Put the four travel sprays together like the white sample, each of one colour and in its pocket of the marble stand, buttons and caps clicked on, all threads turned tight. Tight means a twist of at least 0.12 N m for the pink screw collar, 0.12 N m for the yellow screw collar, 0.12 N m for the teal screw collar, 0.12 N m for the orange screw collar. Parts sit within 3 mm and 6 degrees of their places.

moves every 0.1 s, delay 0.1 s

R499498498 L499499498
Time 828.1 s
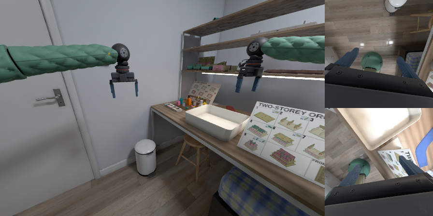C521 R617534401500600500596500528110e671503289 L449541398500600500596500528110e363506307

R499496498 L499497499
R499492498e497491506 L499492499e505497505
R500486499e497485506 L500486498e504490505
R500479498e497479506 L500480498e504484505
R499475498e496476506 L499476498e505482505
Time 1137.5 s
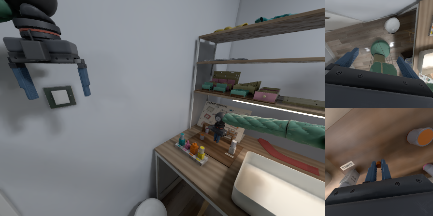C521 R609645435500600501458499591014e667563325 L433520321500600500596500528110e330500257

R446474473e491494512
R446474474e490493513
R446474473
R445473472500501500500
R447475474
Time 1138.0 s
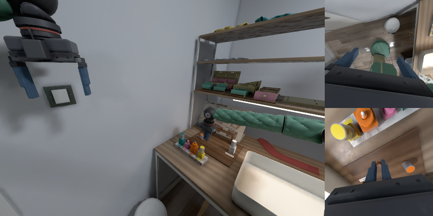C521 R580630421500600500458500591014e665558328 L433519321500600500596500528110e330500257

R449478476e483493521
R466491483e485494517
R479502489
R493506495
R498500499
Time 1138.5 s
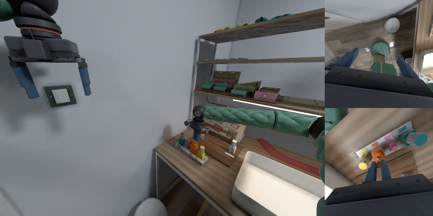C521 R560623411500600500459500591014e660555335 L433519321500600500596500528110e331500258

R500500499
hold
hold
hold
hold
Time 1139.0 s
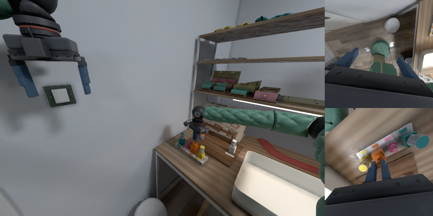C521 R559624411500600500459500591014e660556335 L433519321500600500596500528110e331499257

hold
hold
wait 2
R499499499
R499501499500500501500
R500504499
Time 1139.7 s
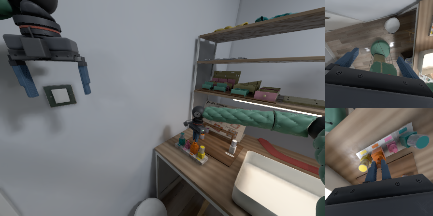C521 R559624411500600500459500591014e660556335 L433519321500600500596500528110e331499257

R500505499
hold
hold
hold
R499505499
R499510499
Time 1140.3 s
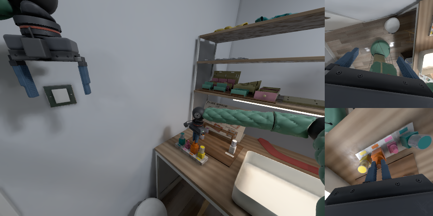C521 R559626411499600500459500591014e660556335 L433519321500600500596500528110e331499258

R500514499
R499516499
R499514499
hold
hold
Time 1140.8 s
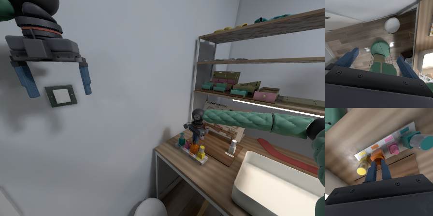C520 R559629412499600500459499591014e659558337 L433519322500600500596500528110e331500259

hold
R500502499
R500495498
R499494498
R499494498
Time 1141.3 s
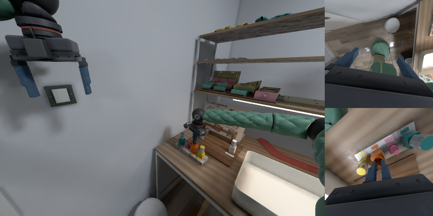C521 R559628411499600500459500591014e660557335 L433519322500600500596500528110e331499258

hold
hold
hold
hold
hold
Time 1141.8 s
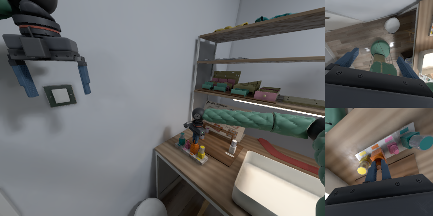C521 R559627411499600500459500591014e660557335 L433519321500600500596500528110e331499257

R499499499
R499499499
hold
hold
R500500499
R500502499500500500526
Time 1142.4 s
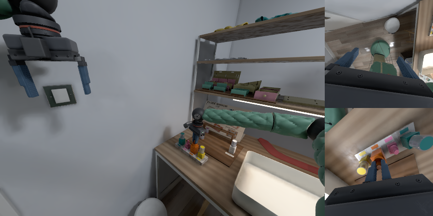C521 R559628411499600500459500591014e660557335 L433519321500600500596500528110e331499257

hold
hold
hold
hold
hold
